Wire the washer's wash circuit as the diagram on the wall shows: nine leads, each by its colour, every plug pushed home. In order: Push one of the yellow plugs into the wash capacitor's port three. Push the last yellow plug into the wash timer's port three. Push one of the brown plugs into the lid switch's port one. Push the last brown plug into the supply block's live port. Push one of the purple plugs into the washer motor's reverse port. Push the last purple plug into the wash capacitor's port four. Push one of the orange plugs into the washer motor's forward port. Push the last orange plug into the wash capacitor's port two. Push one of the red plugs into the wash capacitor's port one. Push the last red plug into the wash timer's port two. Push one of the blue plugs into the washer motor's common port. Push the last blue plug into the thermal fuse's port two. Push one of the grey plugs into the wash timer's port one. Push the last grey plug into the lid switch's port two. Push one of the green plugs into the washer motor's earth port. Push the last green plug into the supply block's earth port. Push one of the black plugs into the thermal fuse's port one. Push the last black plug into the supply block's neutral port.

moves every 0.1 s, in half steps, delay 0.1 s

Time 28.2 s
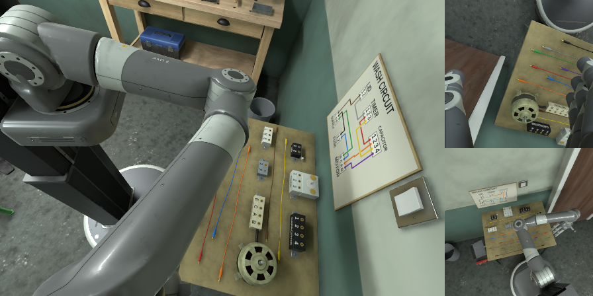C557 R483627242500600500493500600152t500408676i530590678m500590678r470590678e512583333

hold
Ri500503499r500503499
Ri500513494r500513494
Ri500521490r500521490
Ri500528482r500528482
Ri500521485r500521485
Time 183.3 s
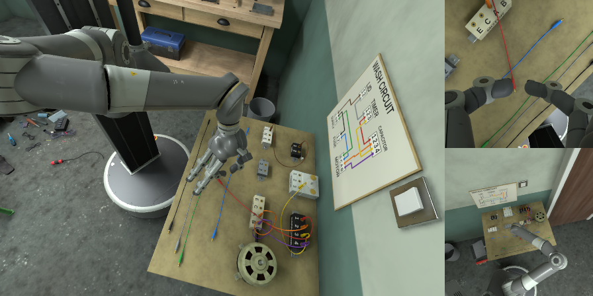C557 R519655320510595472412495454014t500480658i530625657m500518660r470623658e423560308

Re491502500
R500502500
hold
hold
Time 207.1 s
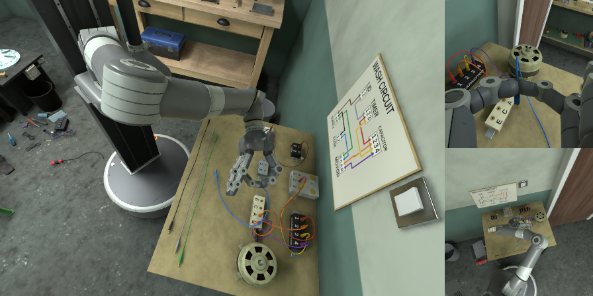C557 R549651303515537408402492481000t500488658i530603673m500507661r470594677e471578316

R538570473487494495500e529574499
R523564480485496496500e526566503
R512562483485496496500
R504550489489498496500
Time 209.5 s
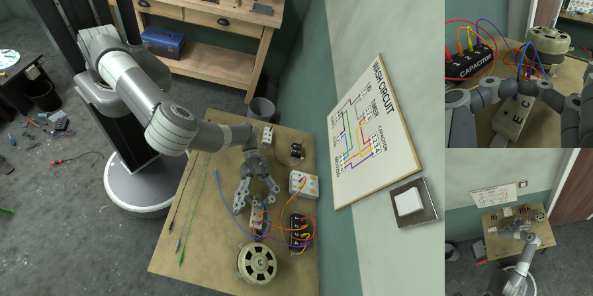C557 R555677301519521404403493479000t500487660i530603673m500507661r470594677e481601320

R497526512t500518487
R497530512m500473480
Re503518501
hold
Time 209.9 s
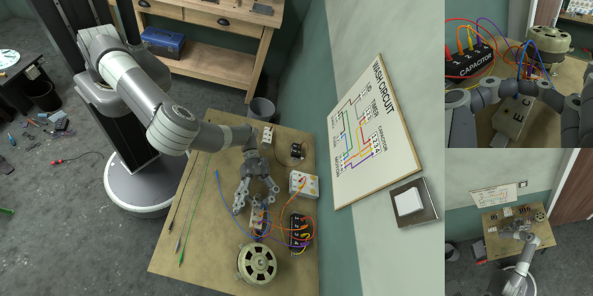C557 R555678301519520404402493479000t500487660i530603673m500507661r470594677e482602320

R494530512
hold
R495528513
R495512513t500517488m500475482
R497498512t500516489i500506496m500476483r500500499
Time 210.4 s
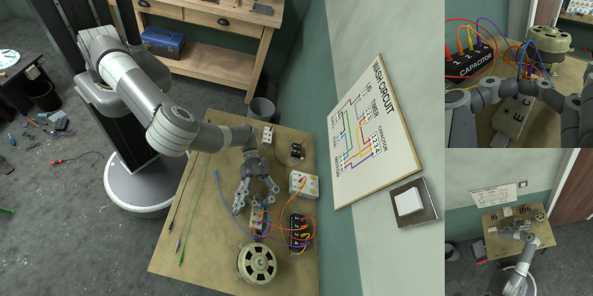C557 R555678301519520404402493479000t500487660i530603673m500507661r470594677e481602320

R497496512t500511491i500510494m500484487r500508496
Rt500501496i500517488m500499495r500519490
R498496510t500494497i500513491m500510498r500522487
Rt500492497i500514488m500512498r500516490
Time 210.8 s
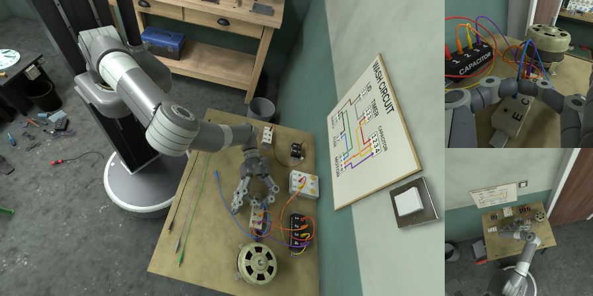C557 R555678301519522404402493479000t500487660i530610669m500507661r470602673e481600320

Rt500492499i500506494m500513501r500513490
R500500500t500496500i500507494m500506501r500510492
hold
R498496501t500501500m500499500
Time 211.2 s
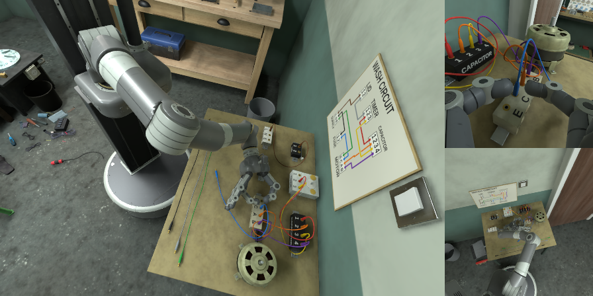C557 R554678302519522404403493479016t500479658i530624658m500519660r470622659e481600320

R495480518504502500500r500502498e497486499
R492462537510502502500e495466498
R485444543518500505500e479450488
R478436537525500506500e460442477
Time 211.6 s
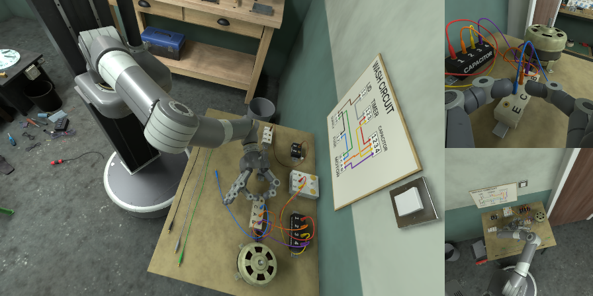C557 R553673306519526405403493479014t500480658i530625657m500518660r470624657e481596320

R466452526530498508500
R458472518535496508500
R452482516535494508500e416484454
R452484516536494509500e412492456
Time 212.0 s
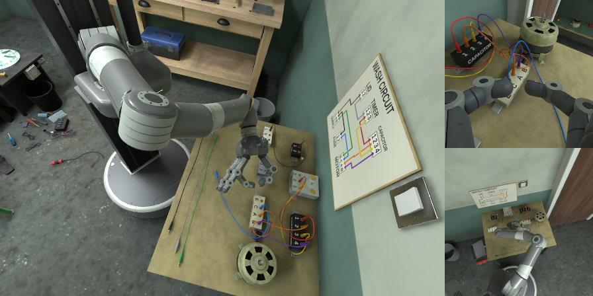C557 R545663314519551416404493474014t500480658i530625657m500518660r470625657e464585310

R452484516537494511500e412500460
R452484516536492509500e413504467
R450486516536494509500e412508469
R450486516535494512500e422512478
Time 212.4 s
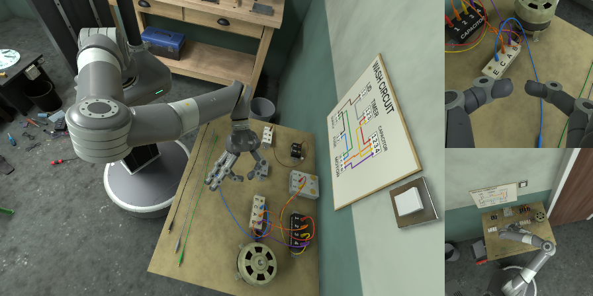C557 R536660318519570431406494468014t500480658i530625657m500518660r470625657e449585304

R452486515536494514500e427514482
R452488515536494514500e429512486
R452488515536492514500e435516489
R452488516536492516500e440516491
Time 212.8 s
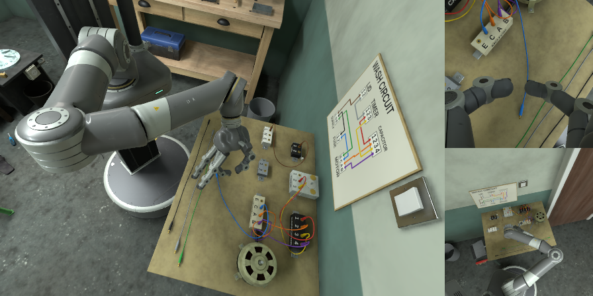C557 R525657322514587453408494461014t500480658i530625657m500518660r470625657e433588300

R452490516535494517500e448512494
R456490515532494516500
R473494509520496510500
hold
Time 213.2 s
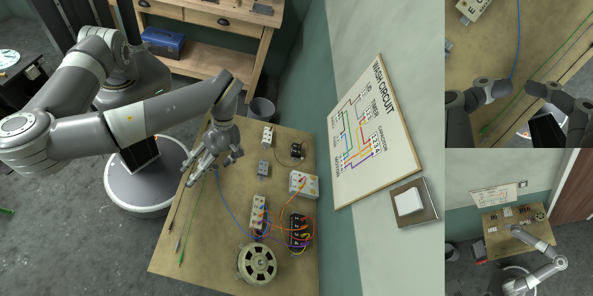C557 R514655326506597477411495455014t500480658i530625657m500518660r470625657e421590299

hold
R500500500
R499504503
R499524516500508500500
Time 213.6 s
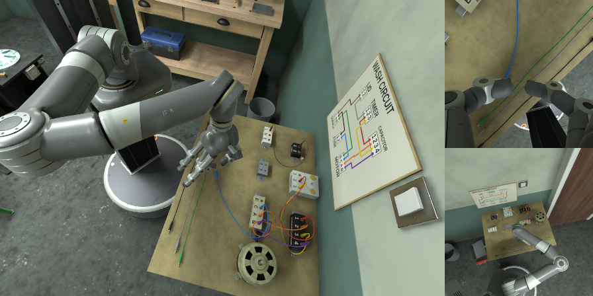C557 R513655327505598480411495454014t500480658i530625657m500518660r470625657e420590299

R497548530500514500500e520512499
R495560540501512502500e523524498
R494564543500510500500e526528499
R495566545500506500500e525536497
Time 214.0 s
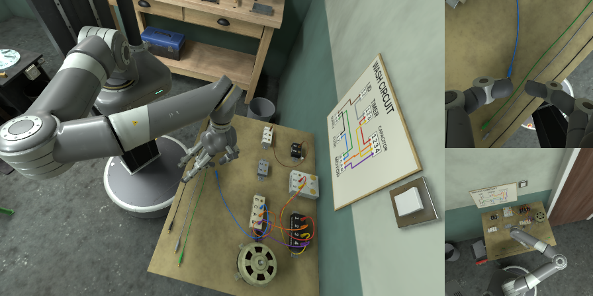C557 R512664332502598480408495461014t500480658i530625657m500518660r470625657e424593298

R496560542e523538498
R497536526
R499512507
R500500500
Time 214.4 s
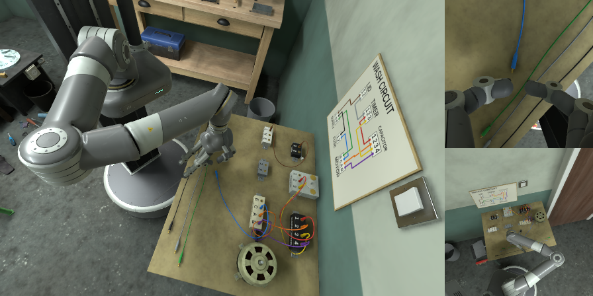C557 R511676341502598480407494463014t500480658i530625657m500518660r470625657e429599298

hold
R502504495
R510528475500500504500
R517552456500500509500
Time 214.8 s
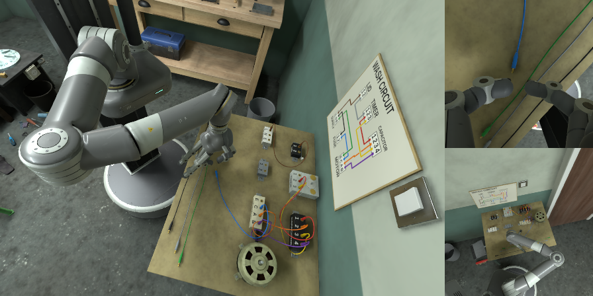C557 R511677339501598480407494463014t500480658i530625657m500518660r470625657e429601298

R516554459e508548503
R510544475499500503500e503544501
R504536489e504534503
R503530496500500500500
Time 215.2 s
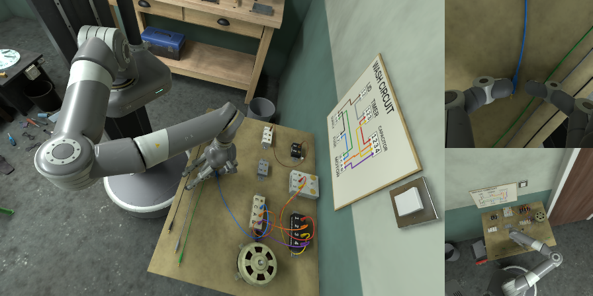C557 R514689332497598480407490463014t500480658i530625657m500518660r470625657e431610299

R500518500
hold
hold
Rt500503500m500496500
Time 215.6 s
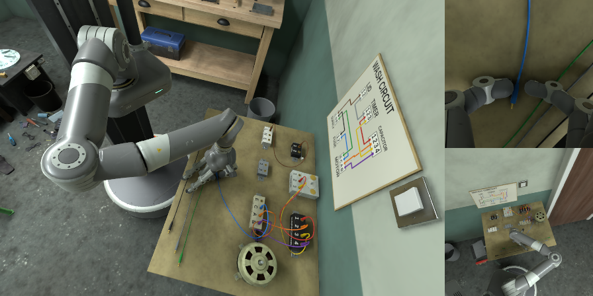C557 R515692332497598481407490463014t500480657i530625657m500518660r470625657e430612299

Rt500504500m500495500
hold
Rt500503501m500495500
Rt500503501m500495500
Rt500503501m500495500
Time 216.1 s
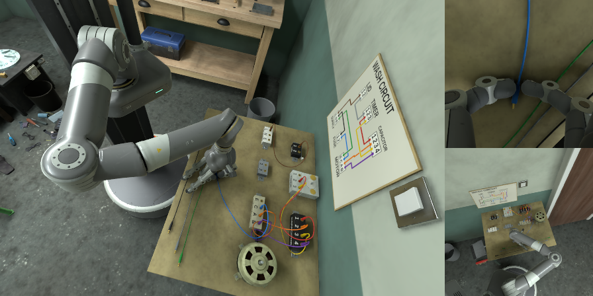C557 R514692332497598481407490463004t500484657i530625657m500512660r470625657e430612299

Rt500504500m500495500
Rt500501500m500499500
Rt500503498i500498502m500494496r500497503
Rt500507495i500495505m500487491r500493506
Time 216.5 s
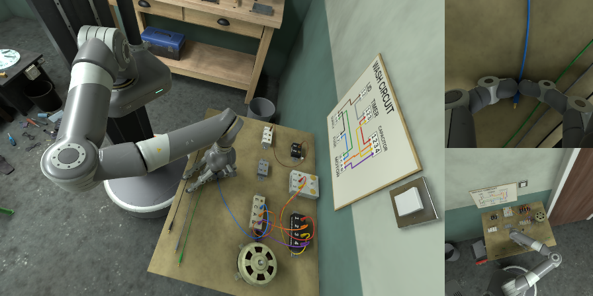C557 R514692332497598481407490463000t500486658i530625657m500509661r470625657e430612299

R500498500t500511493i500491508m500482488
R500488500i500491507r500492506
R500474500t500510494i500492506m500483490r500492506
R500458500t500510494i500492506r500492506e502470499
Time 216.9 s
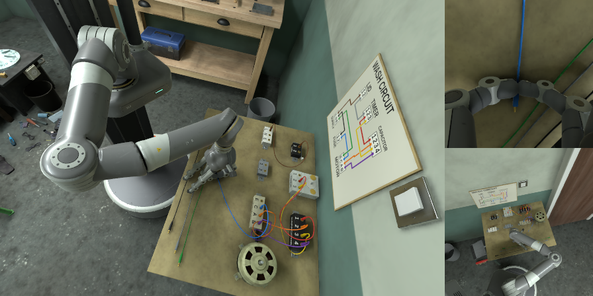C557 R514691332497598481407490463000t500488657i530618663m500507659r470618662e430611299

R500450500t500511494i500492505r500492505e499464498
R500466500t500508496i500492505m500487493r500492505e502474499
R500488500t500505498i500493504m500492496r500492505
Ri500492504r500492505
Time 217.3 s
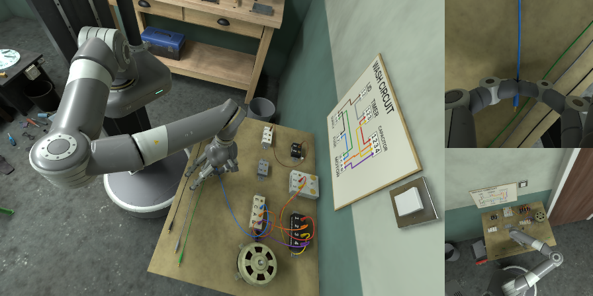C557 R514682332497598480407490463000t500488658i530607670m500506660r470608669e430604298

Rt500506497i500493504r500492505
R503496501i500493503r500493503
R514468502495496498500i500494503r500496502
R530442503488492494500e527458505
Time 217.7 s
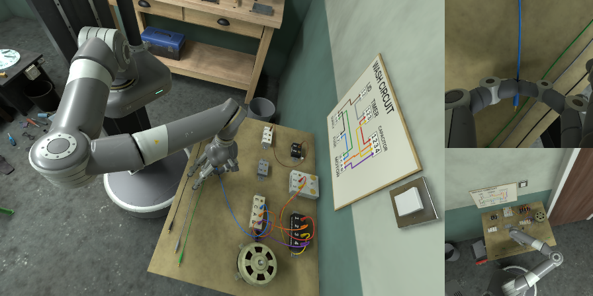C557 R515681332497598481408490463000t500488658i530600674m500506660r470599675e431603298

R554448510482486491500i500497501m500491495r500497501e549470510
R572468512476482487500e567484514
R579480511471480485500t500507496m500489494e570490517
R575482513472482483500t500508495m500488492e564498518
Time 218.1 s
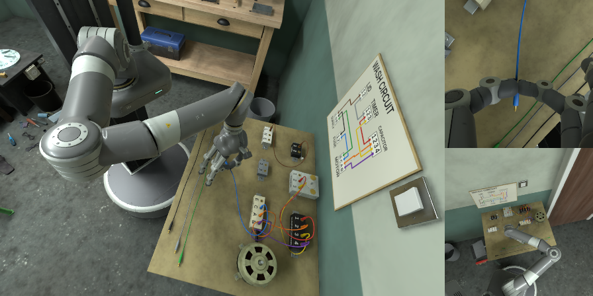C557 R526671333506595468411490456000t500488658i530595676m500506660r470595676e441596300

R568482512471484481500t500510494m500486491e554500516
R560486509470486479500t500511493m500484489
R553490508469488477500t500512493m500482488
R546492507469490477500t500512492m500481487e542498517
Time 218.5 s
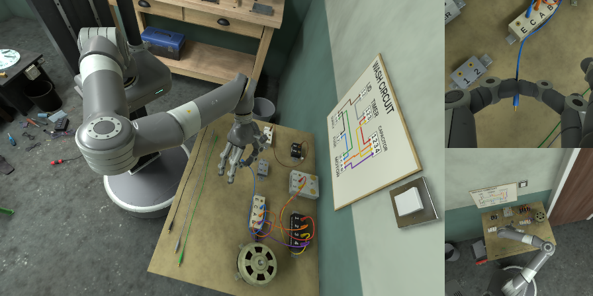C557 R542667335523583450416491447000t500488658i530594676m500506660r470594676e454595304

R543492506469492477500e542502517
R541494507469492477500e546506522
R539494508469492477500e547506524
R539496508472492478500e546510526
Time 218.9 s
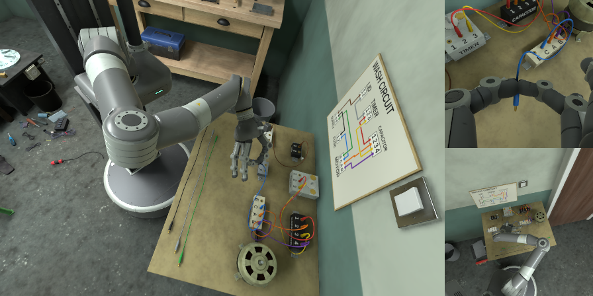C557 R554665337541561433418492443000t500488658i530594676m500506660r470594676e466596310

R540496505472494478500t500511493m500483489e546512526
R538500504472494478500t500512493m500482488e544520527
R532510502474494479500t500512492m500481487e539526526
R527524500478494482500e529536519
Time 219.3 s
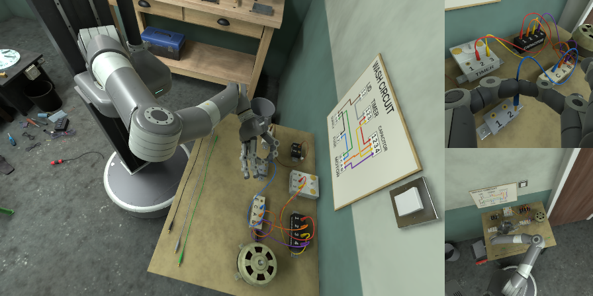C557 R563664338553538424420493441000t500488658i530594676m500507660r470594676e476600316

R521538497480496485500t500511493m500483489
R513546494483498488500t500512493m500482488
R506528495t500509495i500499501m500486492r500499500
R500510500t500506496m500490494
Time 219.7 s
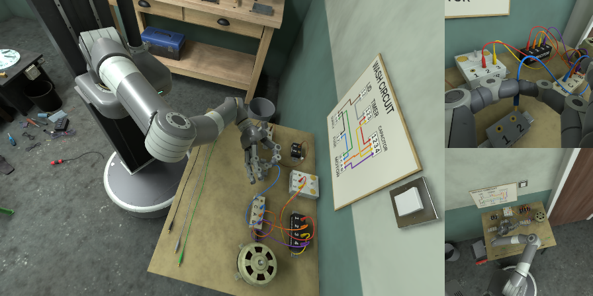C557 R567672337558521421420492440000t500488658i530594676m500507661r470594676e481608319

hold
R500500500500500500500r500501500
hold
R498506501i500501499
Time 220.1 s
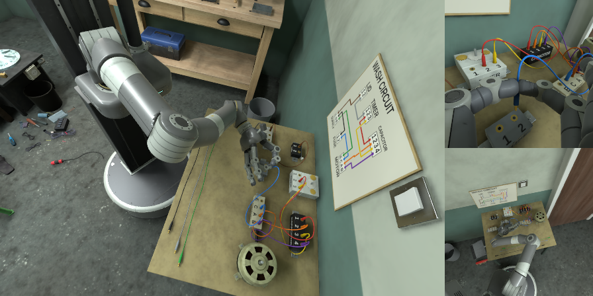C557 R567672337558521421420493440000t500488659i530594677m500507661r470594676e481608319

R499520503
R501528502
R503526496
R502518495
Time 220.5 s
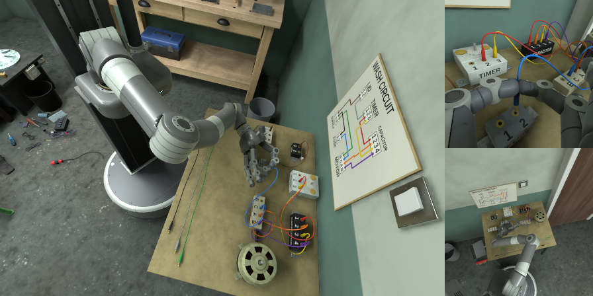C557 R567676337558521421420493440000t500488659i530594676m500507661r470595676e481610320

R500508500
R495504507
R488502512
R483504515t500507496m500489494
